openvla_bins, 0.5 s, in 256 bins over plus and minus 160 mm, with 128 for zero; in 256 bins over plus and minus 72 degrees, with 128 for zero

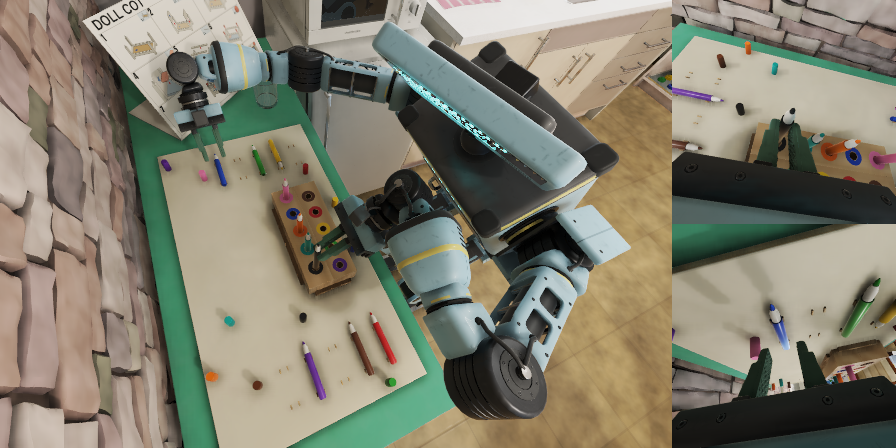R -328 -187 825, 21 89 41, 91 -33 27, 33. L -28 56 629, -77 53 36, -38 -83 41, 13. Base. Camera 719, 10 -48 -87

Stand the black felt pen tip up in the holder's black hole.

128 133 135 128 128 129 77 127 131 136 128 128 128 0 128 128 128
